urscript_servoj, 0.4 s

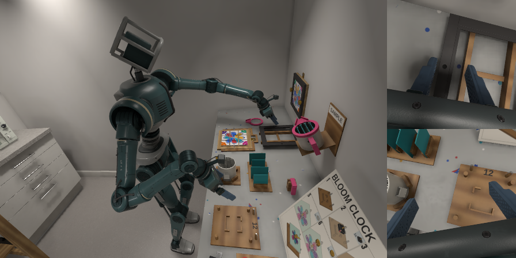R joints -2 45 14 123 -122 85 -8, 432 -342 162, 53 24 -82, 42 -91 0, 110. L joints 71 26 -83 45 -115 47 27, 718 266 79, 54 0 -84, 0 -100 0, 44. Torso joints 487. Base. Camera 496 -853 751, -24 82 -52, 97 18 -16
servoj([-0.0387, 0.7768, 0.2394, 2.1426, -2.1371, 1.4760, -0.1350]) # right
rq_move(0) # right
servoj([1.2470, 0.4478, -1.4454, 0.7856, -2.0151, 0.8257, 0.4651]) # left
rq_move(152) # left
set_torso([0.487])
set_base([0.000, 0.000, 0.0000])

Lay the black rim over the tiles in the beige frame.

servoj([-0.0388, 0.7764, 0.2400, 2.1419, -2.1361, 1.4758, -0.1358]) # right
servoj([1.2472, 0.4284, -1.4371, 0.7390, -2.0024, 0.8088, 0.4303]) # left
